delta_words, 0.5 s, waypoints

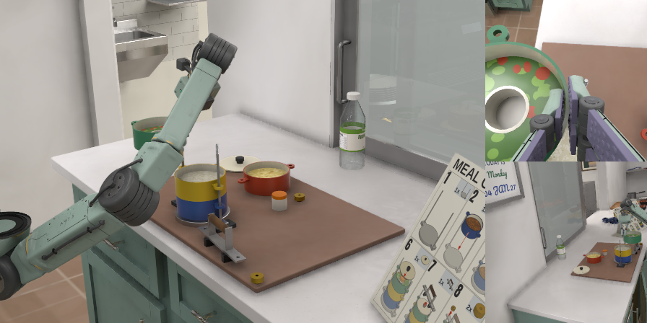R -166 532 1684, -41 76 51, 78 0 63, 3. Base. Camera 1819, -1 36 93, 100 3 0

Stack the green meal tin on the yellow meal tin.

R right 96 down 9 near 1 cw 14 close 3 B500500500
